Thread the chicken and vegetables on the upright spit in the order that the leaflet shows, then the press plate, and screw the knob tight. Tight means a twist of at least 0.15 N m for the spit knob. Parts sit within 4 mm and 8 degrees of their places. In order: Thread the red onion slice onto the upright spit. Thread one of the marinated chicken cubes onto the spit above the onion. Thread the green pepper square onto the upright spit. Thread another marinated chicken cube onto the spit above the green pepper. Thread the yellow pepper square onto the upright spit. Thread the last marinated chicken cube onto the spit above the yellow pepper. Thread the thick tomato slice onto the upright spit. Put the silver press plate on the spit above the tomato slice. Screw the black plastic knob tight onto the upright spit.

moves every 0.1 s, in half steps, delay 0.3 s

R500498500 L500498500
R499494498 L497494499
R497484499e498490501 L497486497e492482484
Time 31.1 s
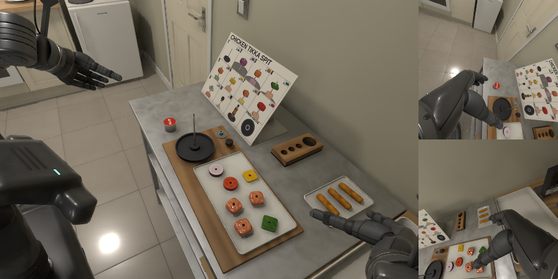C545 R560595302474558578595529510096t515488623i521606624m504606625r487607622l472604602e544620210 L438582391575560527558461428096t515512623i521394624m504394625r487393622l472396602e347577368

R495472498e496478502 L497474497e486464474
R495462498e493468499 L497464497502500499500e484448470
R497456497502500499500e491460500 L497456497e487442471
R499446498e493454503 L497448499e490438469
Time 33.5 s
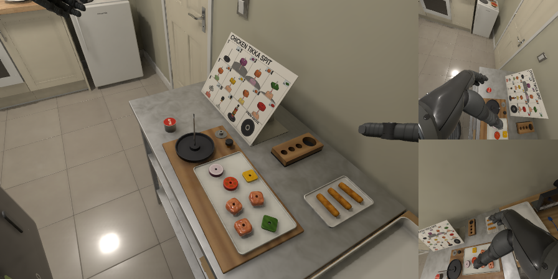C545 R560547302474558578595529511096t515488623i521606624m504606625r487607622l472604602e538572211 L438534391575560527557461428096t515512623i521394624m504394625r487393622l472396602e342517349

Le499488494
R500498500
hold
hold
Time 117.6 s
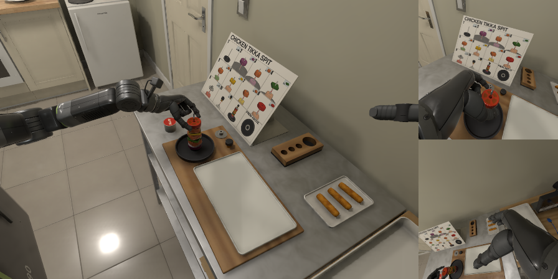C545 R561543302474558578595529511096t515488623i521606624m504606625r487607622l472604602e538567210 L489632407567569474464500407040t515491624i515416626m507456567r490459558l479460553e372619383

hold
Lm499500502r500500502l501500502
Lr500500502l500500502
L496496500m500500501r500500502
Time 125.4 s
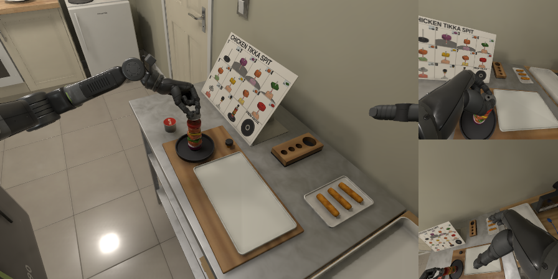C545 R560543302474558578595529511096t515488623i521606624m504606625r487607622l472604602e538567210 L490623406548564440422500437003t516467624i516443625m507455563r490457556l478458551e377611389

L499510498t500499500i500501500m500500499r500499500l500499500
Lt500501500i500499500r500499498l500500499
Lt500501500i500498500l500500499
Lt500502500i500498500l500500499
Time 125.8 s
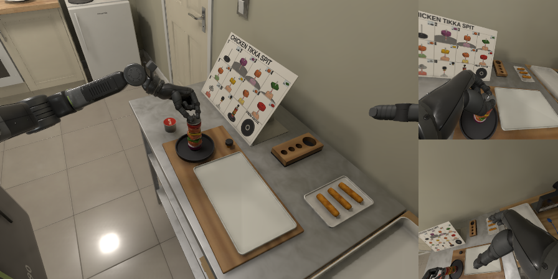C545 R561543302474558578595529511096t515488623i521606624m504606625r487607622l472604602e538567210 L490627406548564440422500437004t516468624i516442625m507456565r490458558l479459553e377613388

Lt500503500i499497500
Lt500506500i499493500m500500501r500500501l500500501
L497498499t499508500i499490500m500500502r500501504l501501504
Lt500506500m500501507l500501503
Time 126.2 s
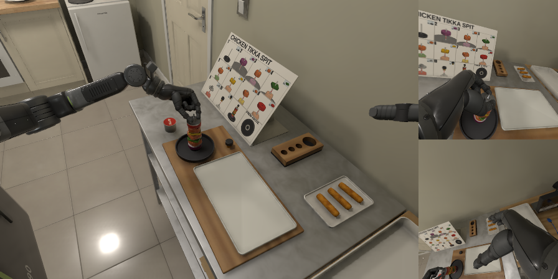C545 R561543302474558578595529511096t515488623i521606624m504606625r487607622l472604602e538567210 L490627406548564440422500437007t516470624i516440625m507455564r490457556l478459551e377613388

Lt500503500i500495500m499500505r500503504l501502503
Lm500500503r500502504l501502503
Lm500500502
Lm500500502
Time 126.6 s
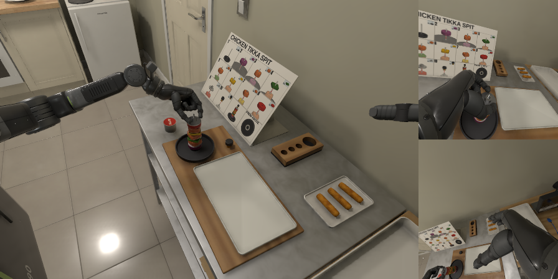C545 R561543302474558578595529511096t515488623i521606624m504606625r487607622l472604602e538567210 L490627407548564440422500437019t515477624i515430625m506456569r490460561l478461555e377613388

Lr500500502l500500502
Lm500500502r500500502
Lm500500502
Lm500500502l500499501
L496496502m500500502
L488490512
L481480524501498502500t500502500i500499500
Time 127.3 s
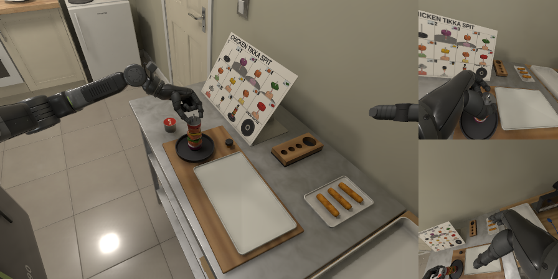C545 R561543302474558578595529511096t515488623i521606624m504606625r487607622l472604602e538567210 L490627407548564440422500437019t515477624i515429625m507456573r490460565l479461559e377613388

L486466535507492510500
L498456534513488518500t500503500i500497500
L522458519518484525500
L540468501521482526500t500503500i500497500
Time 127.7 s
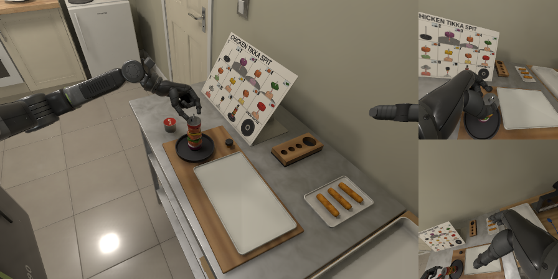C545 R560543302474558578595529511096t515488623i521606624m504606625r487607622l472604602e538567210 L487624411548566442423499436021t515478624i515428625m507456574r490460565l479461559e377610390

L551478492522482527500
L552488489522482527500t500503500i500497500
L550502490521480526500i500498500
L550516490522480527500
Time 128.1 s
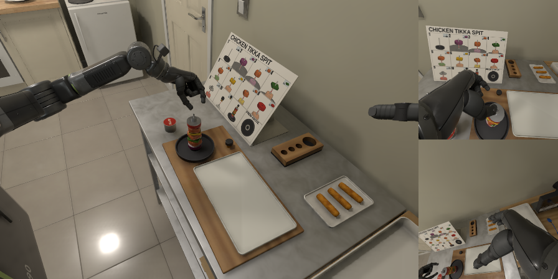C545 R561543302474558577595529510096t515488623i521606624m504606625r487607622l472604602e538567210 L494618414540582458432495426025t515481624i515425625m507456574r490460565l479461559e386603394

L550532490522480527500
L552544489521482526500
L552558489519482526500
L551566492520482528500
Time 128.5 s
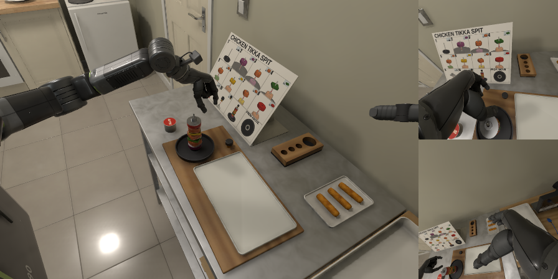C545 R561543302474558578595529511096t515488623i521606624m504606625r487607622l472604602e538567210 L505622413527593476445494417028t515483624i515423625m507456574r490460565l479461559e403600394

L551572492521482526500e589498463
L547570491520484524500
L534556493516488519500
L520538495510492513500
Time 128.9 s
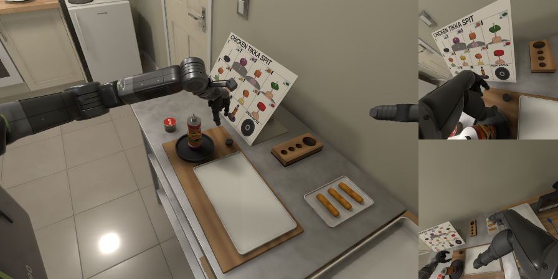C545 R561543302474558578595529510096t515488623i521606624m504606625r487607622l472604602e538567210 L516636412510599492457497410028t515483624i515423625m507456574r490460565l479461559e421601388

L507522497
L499514498501498502500
L496510500
hold
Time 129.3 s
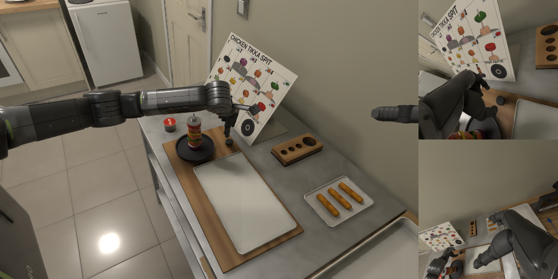C545 R561543302474557578595529511096t515488623i521606624m504606625r487607622l472604602e538567210 L521645411500600500463500407028t515483624i515423625m507456574r490460565l479461559e432601381

hold
L498498501
hold
hold
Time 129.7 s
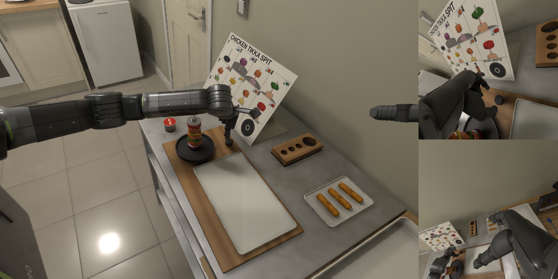C545 R561543302474557578595529511096t515488623i521606624m504606625r487607622l472604602e538567210 L521646411499600500464500407028t515483624i515423625m507456574r490460565l479461559e432601381

hold
hold
hold
L496498502
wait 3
Lt500501501i500498501m500500501
Lt500507502i501491502m499499512
Lt500517501i504484501m498486535
Lt500524499i505477499m499463547
Lt500522497i506480497m501443536
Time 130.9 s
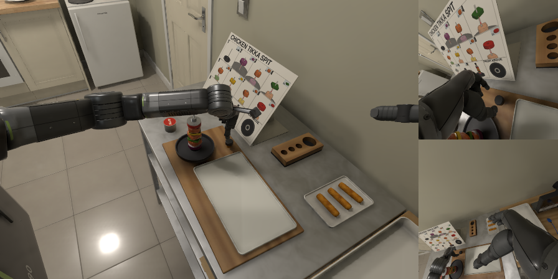C545 R561543302474557578595529511096t515488623i521606624m504606625r487607622l472604602e538567210 L521646412499600500464500407030t515484625i515422626m507456575r490460565l479461559e432601381

Li505488497m502457517
Lm501473502
Lm500488499
hold
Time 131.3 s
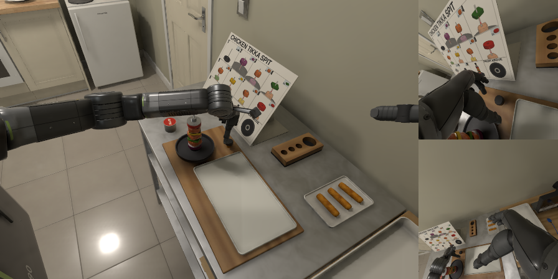C545 R561543302474557578595529511096t515488623i521606624m504606625r487607622l472604602e538567210 L521646412499600500464500407095t515510623i522395625m506405626r490460565l479461559e432601381

hold
L496508500t500491502i500509502m500505500
L496520500t500485502i500515502m500511500
L496528502t500484501i500516501m500512500
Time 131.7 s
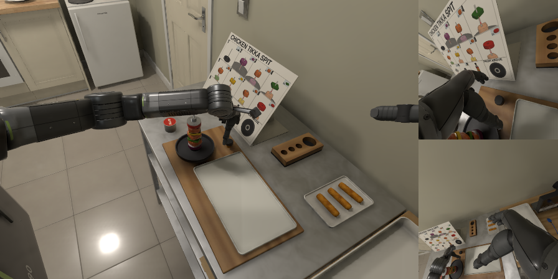C545 R561543302474557578595529511096t515488623i521606624m504606625r487607622l472604602e538567210 L521646412499600500464500407096t515512623i523395624m506394625r490460565l479461559e432601381

L498528501501500497500t500489500i500511500m500512500
L497532499t500491500i500510500m500512500
L497534499t500488500i500511500m500512500
L496530502t500495500i500504500m500512500
